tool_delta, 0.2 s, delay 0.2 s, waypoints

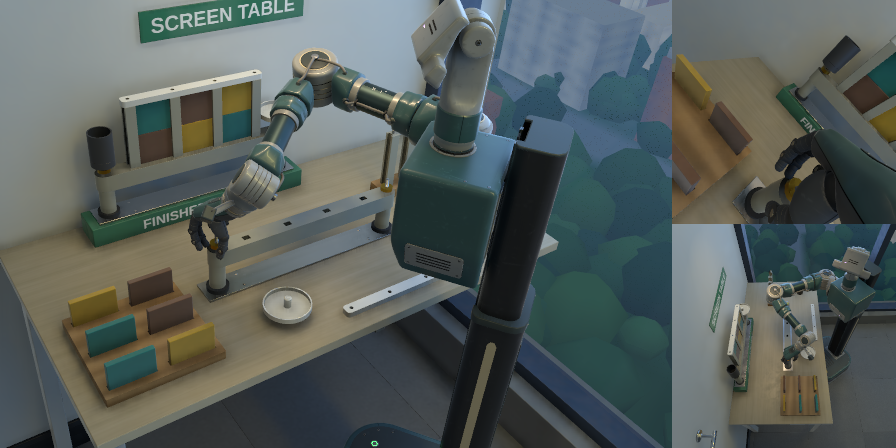R -186 939 1199, 0 100 0, -79 0 61, 34, tips 15 22 125, 24 71 125, 6 71 125, -10 40 66, -22 39 59. Base. Camera 1073, 4 58 81, 100 -7 0

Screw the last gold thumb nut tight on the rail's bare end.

R448515500500501500498t501501500i500500500m500498499r500500500l500500500 B500500499
